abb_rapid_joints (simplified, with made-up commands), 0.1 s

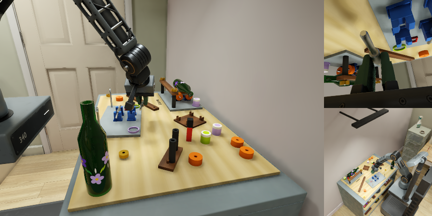R joints -2 35 110 57 38 61, 520 110 96, 16 52 -84, -96 29 0, 13. Torso joints 411. Base. Camera 444 -528 317, 21 90 -37, 97 -22 1
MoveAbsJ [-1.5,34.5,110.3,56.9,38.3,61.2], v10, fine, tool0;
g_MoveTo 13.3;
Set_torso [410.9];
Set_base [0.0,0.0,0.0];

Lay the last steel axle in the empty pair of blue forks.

MoveAbsJ [-2.7,33.1,115.0,57.6,39.2,54.1], v300, fine, tool0;
g_MoveTo 8.9;
Set_base [-0.1,0.0,0.0];
